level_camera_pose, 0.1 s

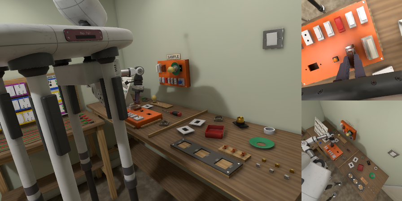R -151 352 1328, -20 97 -10, -46 0 89, 13. Base. Camera 465, -3 26 96, 99 13 0
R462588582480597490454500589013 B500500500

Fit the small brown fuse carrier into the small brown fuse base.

R462590581481597487442500582000
